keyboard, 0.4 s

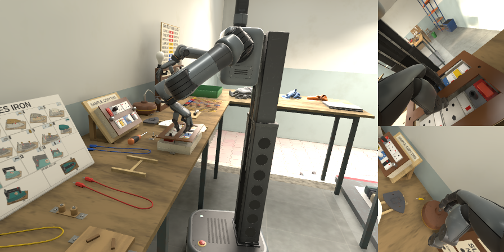R -144 210 1684, 0 100 0, -99 0 -14, 71, tips 16 3 124, 28 91 125, 6 91 125, -13 40 66. L -13 389 1176, 3 100 1, -96 2 26, 19, tips 17 -28 123, 25 -64 124, 6 -64 125, -14 -43 56. Base. Camera 463, 2 30 95, 100 -6 0

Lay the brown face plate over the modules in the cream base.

L> f6 x15
